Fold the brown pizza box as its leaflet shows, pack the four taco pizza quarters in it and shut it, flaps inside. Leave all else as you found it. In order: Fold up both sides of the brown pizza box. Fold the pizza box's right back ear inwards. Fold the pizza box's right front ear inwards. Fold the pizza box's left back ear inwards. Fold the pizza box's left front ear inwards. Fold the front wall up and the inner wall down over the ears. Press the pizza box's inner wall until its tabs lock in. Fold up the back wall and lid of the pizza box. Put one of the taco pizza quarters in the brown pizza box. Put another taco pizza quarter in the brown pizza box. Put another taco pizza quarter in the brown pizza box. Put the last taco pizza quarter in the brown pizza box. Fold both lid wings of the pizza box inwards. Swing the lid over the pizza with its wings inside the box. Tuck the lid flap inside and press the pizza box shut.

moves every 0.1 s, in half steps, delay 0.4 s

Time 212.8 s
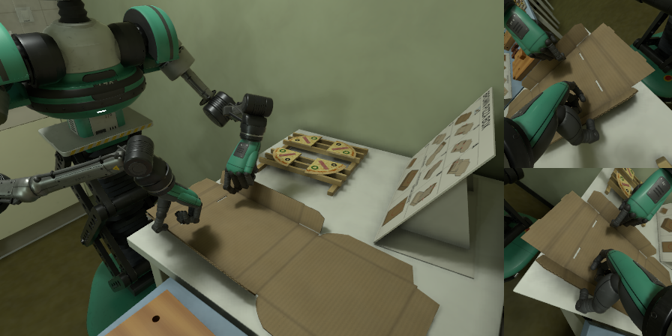C530 R451616390483597480568526569026t518520605i516578607m506543574r490540566l479539560e365576376 L491616433520596517564474572022t517476603i516422608m506456574r490460566l479461559e471589512

Rt496493502 Lt498510503
Rt496491503 Lt498510503
Rt496489504 Lt498508501
Rt496488503 Lt498505500
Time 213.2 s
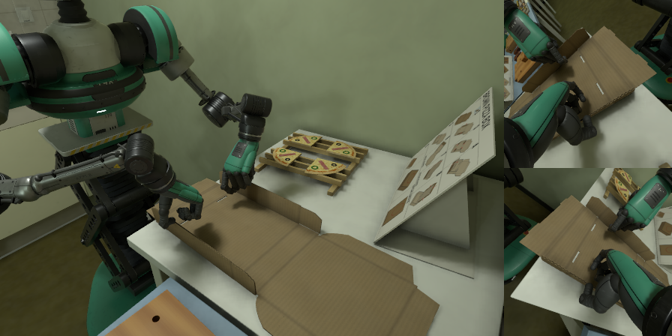C530 R452615392485597481568524570016t515529600i516578607m506543574r490540566l479539560e365577377 L490616433519597516565476572018t515472600i516422608m506456574r490460566l479461559e471589512

Rt496489502 L498522490501502504500
Rt496493500 L498518488
Lt498496497
Rt495503497 Lt497493497
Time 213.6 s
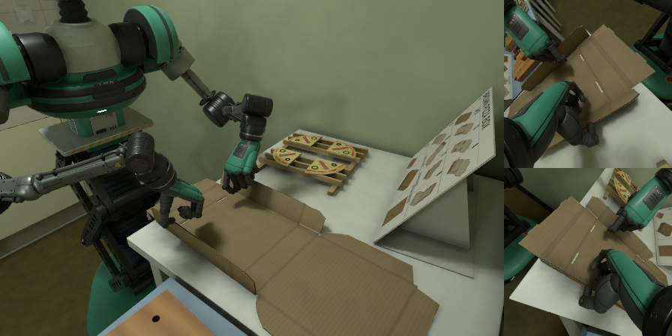C530 R453615392485597481568524570021t515525603i516578607m506543574r490540566l479539560e365577377 L491617434519597516564475572031t516485607i516422608m506456574r490460566l479461559e471589512

Rt495506496 Lt497492496
Rt495508496 Lt497491496
Rt495509496 Lt496491496
Rt495510495 Lt496491495
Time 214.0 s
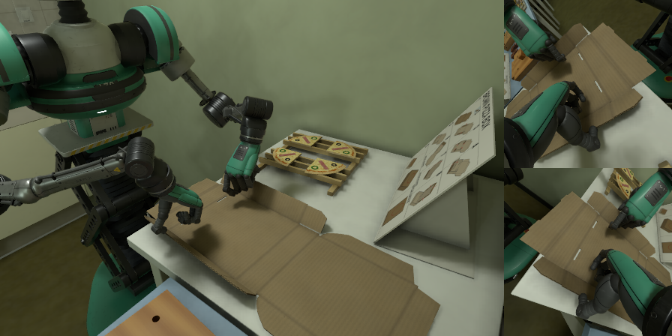C530 R452617390483597481568525569036t517510608i516578607m506543574r490540566l479539560e365577376 L491618433519597518564474572036t517491608i516422608m506456574r490460566l479461559e471590512

Rt494510495 Lt496491495
Rt494510495 Lt496491495
Rt494510495
Rt495510495
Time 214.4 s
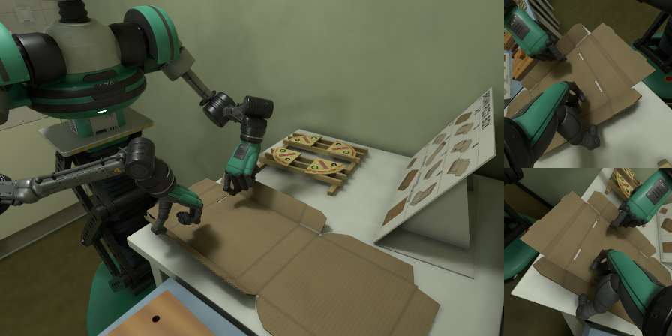C530 R452617390483597481568525569036t517510608i516578607m506543574r490540566l479539560e365577376 L491617433519597517564474572034t517488608i516422608m506456574r490460566l479461559e471589512

hold
Rt495509495
Lt497496497
hold
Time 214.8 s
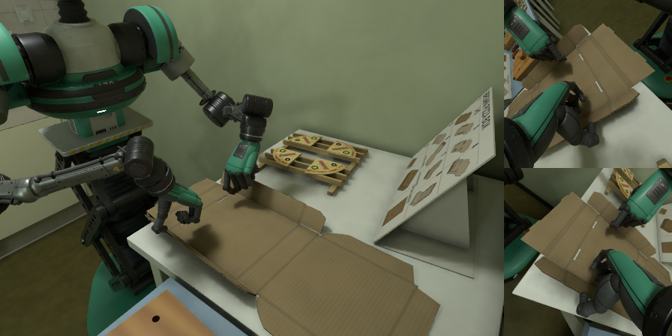C530 R451616390483597481568525569032t516514607i516578607m506543574r490540566l479539560e365577376 L491616433520597517564474572029t516483606i516422608m506456574r490460566l479461559e471589512

hold
Rt495505497 Lt498498498
Rt495504497
Rt495503498
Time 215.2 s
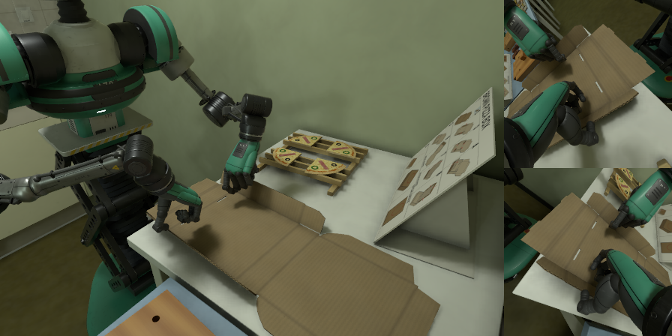C530 R451616390484597480568525569028t516518606i516578607m506543574r490540566l479539560e365576376 L491616433520597517564474572027t515482606i516422608m506456574r490460566l479461559e471589512

Rt495502498 Lt498498499
Lt498498499
Rt495501498 Lt498498499
Rt495502498
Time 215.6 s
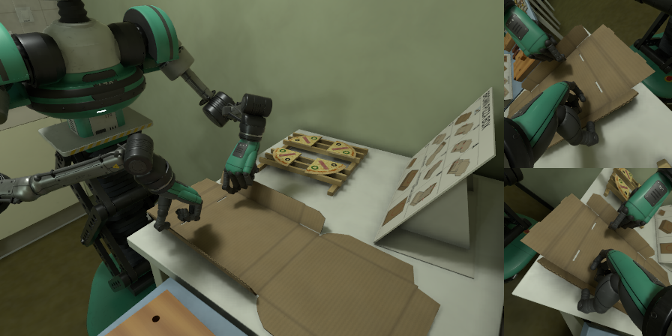C530 R452615391484597480568525569026t516519605i516578607m506543574r490540566l479539560e365576376 L491616433520597517564474572028t515482606i516422608m506456574r490460566l479461559e471589512

Rt495502498
Rt495503498 L498522490t498496498
Rt495503498
Lt498495498
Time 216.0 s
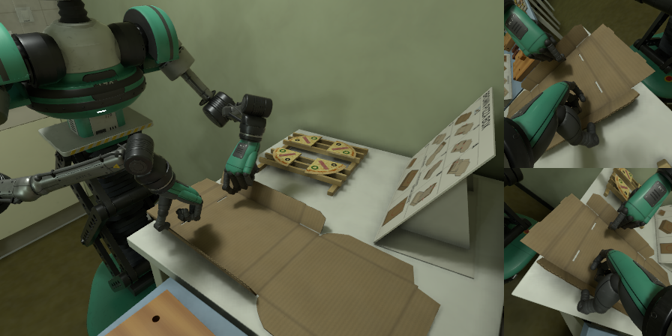C530 R452615391484597480568525569028t516518606i516578607m506543574r490540566l479539560e365576376 L491616433520597517564474572030t515485607i516422608m506456574r490460566l479461559e471589512

hold
Rt496506497
Lt498494497
Rt496507497
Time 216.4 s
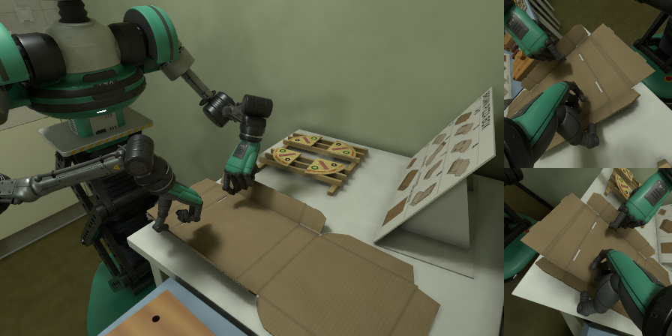C530 R452616391484597480568525569031t516515607i516578607m506543574r490540566l479539560e365577376 L491617433520597517564474572031t516486607i516422608m506456574r490460566l479461559e471589512

R505514502507496497500t495508497 L500514496499502509500t498493497
R496504501511494496500 L503506501497504514500
R489500493515496494500t496508497 L507504508493504515500
R482502487518496491500 L515504516489502517500
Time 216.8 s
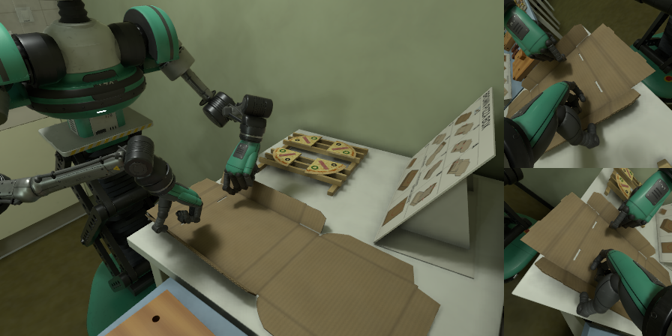C530 R452616390484597480568525569032t516513607i516578607m506543574r490540566l479539560e365577376 L491617433520597517564474572031t516486607i516422608m506456574r490460566l479461559e471589512

R478510481520498486500t499503499 L519510523484502519500t498499499
R474520476523500481500t503497501 L523520528480500520500t500503501
R480530480521500481500t504494502 L517532521482500520500t502505502
R490538491518500485500 L509538512485500516500
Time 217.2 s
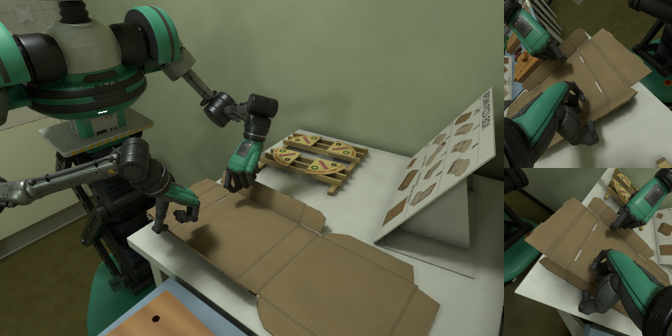C530 R450616390486598485567520571026t513519606i516578607m506543574r490540566l479539560e362577376 L492616434514598515567480572026t516480605i516422608m506456574r490460566l479461559e471589513

R497532497512500491500 L503530503489500511500t501503501
hold
R500504500 L500504500
hold
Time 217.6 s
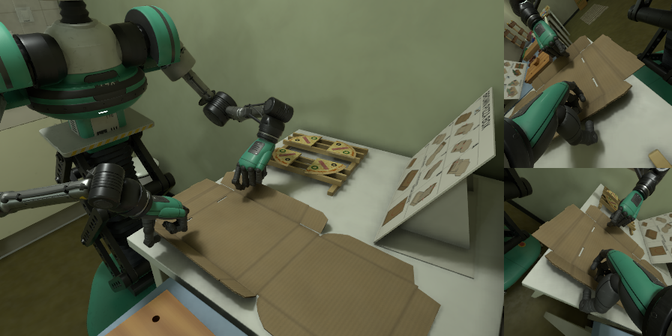C530 R446619386499600500568501574026t514519606i516578607m506543574r490540566l479539560e351579377 L495620439499600502569499573027t515481606i516422608m506456574r490460566l479461559e469591518

hold
hold
R509504512494500502500 L489504487504498494500e492504490
R519508523488502507500 L478506476508498488500
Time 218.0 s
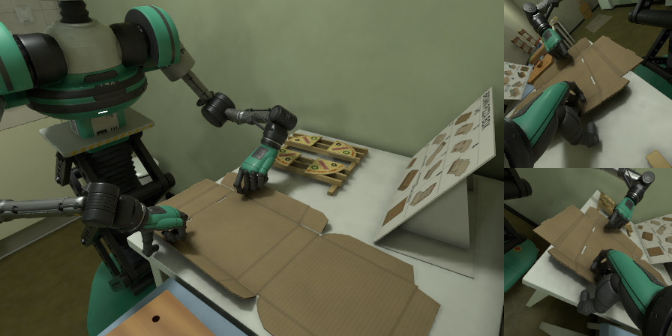C530 R446624386503600505568494573029t515517607i516578607m506543574r490540566l479539560e350581378 L496624439495600497569506572030t516484607i516422608m506456574r490460566l479461559e468592519

R523506528482502513500 L475502473514498482500
R521500526479500519500 L476498477520500480500
R519494521476500520500 L480494482522500479500
R515492516476500520500 L485492484522500479500
R515488518484500515500 L483488483516500485500
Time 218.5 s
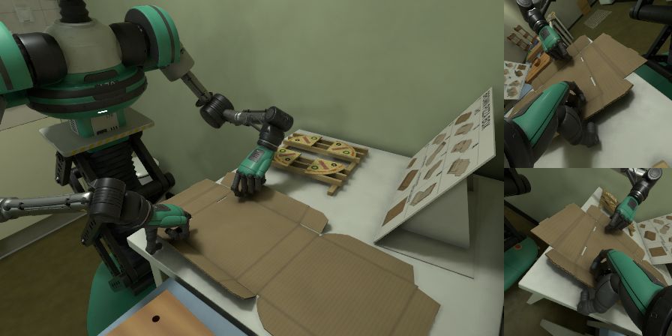C530 R448624388500600501568499573029t515517607i516578607m506543574r490540566l479539560e352581378 L493625436499600500568501573030t516484607i516422608m506456574r490460566l479461559e466592518

R518484519 L480486480
R516484520508498493500t500501500 L480484480492500507500
R517484521519498482500 L483484483481500518500t500498499
R514486520524500478500t500502499 L484486485476500522500t500497499
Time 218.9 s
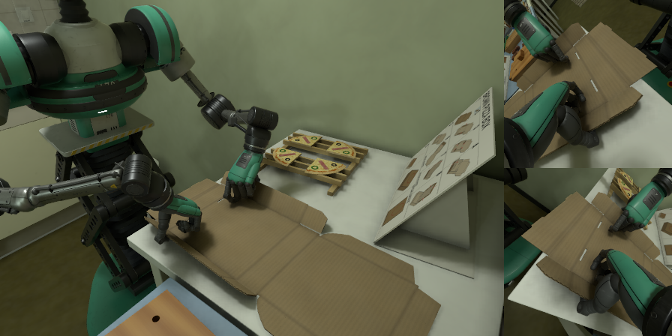C530 R451624392486598484567521571030t516516607i516578607m506543574r490540566l479539560e362579378 L490624433515598516566478572031t516485607i516422608m506456574r490460566l479461559e468591513

R513488518526500477500 L484490485474502523500
R513494517528500477500t499503498 L484494485473502525500t500496498
R514498514527500475500t499504498 L485498484473500525500
R515498516527500475500t498505497 L484500485473500525500t499495497
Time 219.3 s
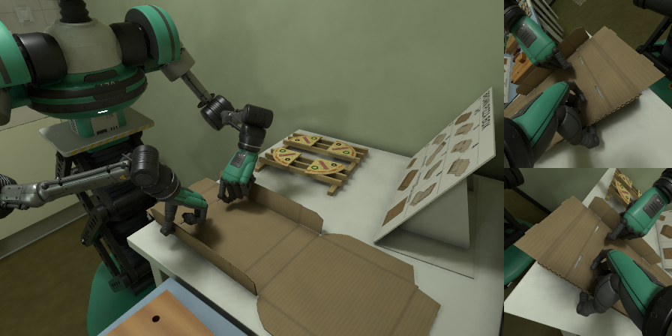C530 R454621395489599488567516572031t516514608i516578607m506543574r490540566l479539560e364580379 L487621429511599513567483573032t516486608i516422608m506456574r490460566l479461559e468591511

R513500517526500477500 L484502487474500523500
R509502512516500485500t498505497 L490504491484500515500
R505504507506500493500 Lt498497498
L493506494
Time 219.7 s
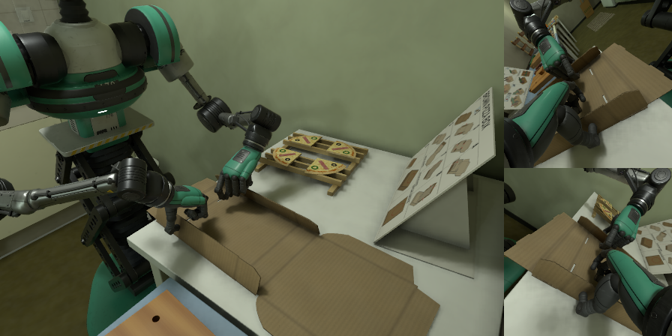C530 R457619398506600506568492573032t517513608i516578607m506543574r490540566l479539560e359583381 L484620426495600494568508573032t517486608i516422608m506456574r490460566l479461559e464594512

hold
hold
hold
hold
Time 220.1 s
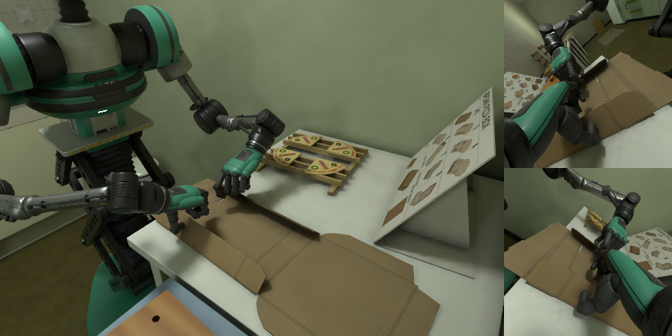C530 R459619400516597516566477571029t516516607i516578607m506543574r490540566l479539560e356585384 L483619425485597483566523572030t517484607i516422608m506456574r490460566l479461559e462595513

hold
Rt498502499
Lt498498499
hold
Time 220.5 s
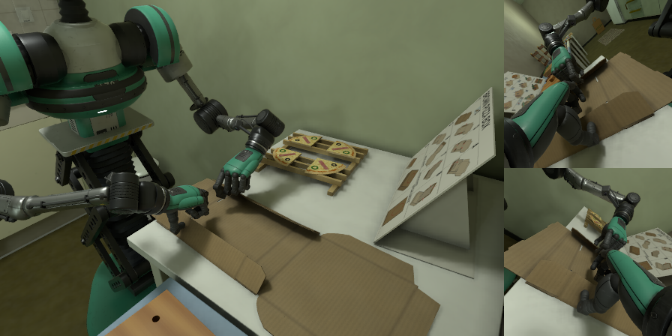C530 R459619400516597516566477571029t516517607i516578607m506543574r490540566l479539560e356586384 L482619425485597483566523572029t516483607i516422608m506456574r490460566l479461559e461595513

Rt499502499
R499498498501500502500t498497505i499504506 L500500500502502499500t497503504i499496505
R485486482493500509500t498491513i499510514 L515486516510502492500t497509513i499490514
R470478466487500511500t499488517i500508515 L533478530513500489500t498512517i499492514e521488505
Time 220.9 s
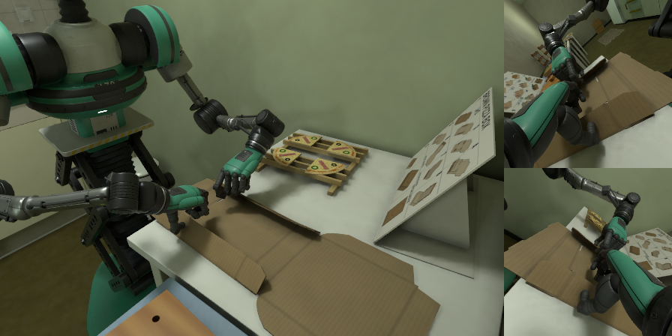C530 R459619400516597516566477571029t516517607i516578607m506543574r490540566l479539560e356586384 L482619425485597483566523572029t516483607i516422608m506456574r490460566l479461559e461595513

R460480457490500508500t500492512 L544484537510498492500t500508513
R464482460i500502504 L550490519509496495500t501503505i500498503
R479476478t501499501 L559498480514490491500t501501500
R493470492 L563504442520484484500
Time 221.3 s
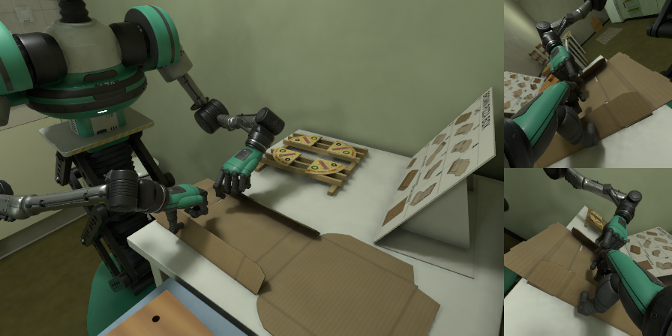C530 R457617399514598514567481572035t514513612i515583614m506543574r490540566l479539560e356584382 L484618426488598486567518572035t514486611i515417614m506456574r490460566l479461559e463595513

R500466496t501499499 L568504425523480481500t501501499
R509468490502504499500 L560504432520482484500
R526476473502514499500 L539504455511488489500
R542484454501526497500 L517506478504494494500
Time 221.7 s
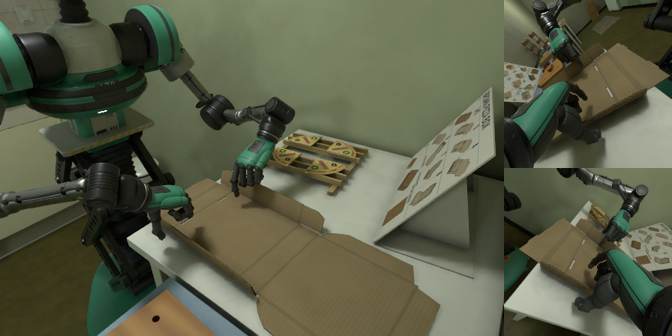C530 R450613392510599509568486572046t514505624i515589624m506543574r490540566l479539560e351581379 L495616429494600494565508576046t514494624i515411623m506456574r490460566l479461559e469591511

R553488443500532496500 L506508493500496496500
R558490437500534496500 L502510499
R559492437502536495500 L498510501500500500500
R559492435502536495500 L498508501
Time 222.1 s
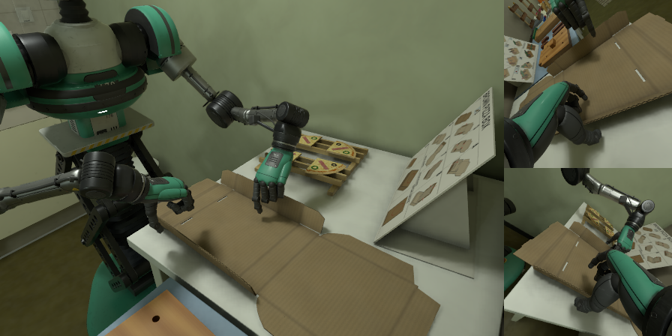C530 R453606388511599510571485569047t515505623i515590624m506543574r490540566l479539560e353579377 L507617416504600508555491583047t515495623i515411623m506456574r490460566l479461559e475583497

R559492435500536496500 L498508501
R559492437500536494500 L500508500
R559492437500536494500 L498510501
R559492437500536496500 L498510501
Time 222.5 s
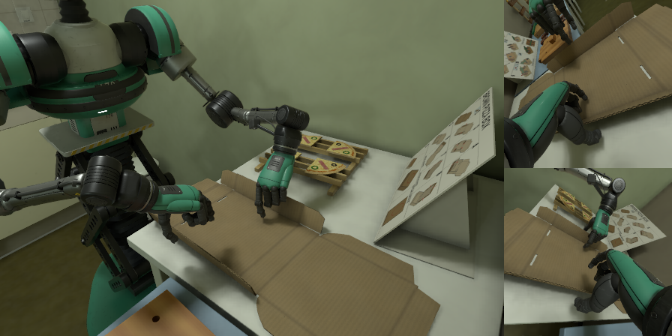C530 R465604375516598508585482549047t515504623i515590624m506543574r490540566l479539560e360578377 L508619416506599509554489584047t515495623i515411623m506456574r490460566l479461559e475583497

R559492437500536496500 L499510503
R561492434500536494500 L499514503
R561492434500536494500 L499516503
R552492446499532496500 L499518503
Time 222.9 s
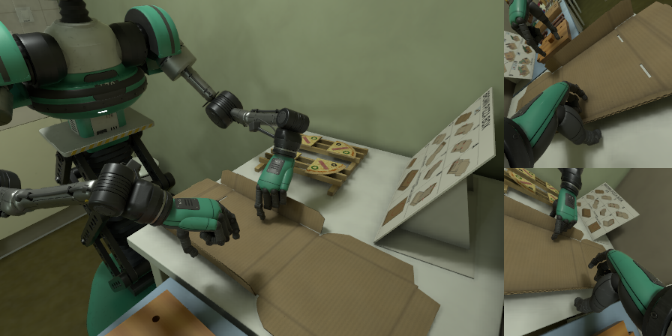C530 R478603361521598505594478525047t515504623i515590624m506543574r490540566l479539560e369576377 L508621415506599509554490584047t515495623i515411623m506456574r490460566l479461559e475584497

R529496470 Li501499501
R509500490497506499500 L500518504
hold
Li501498501
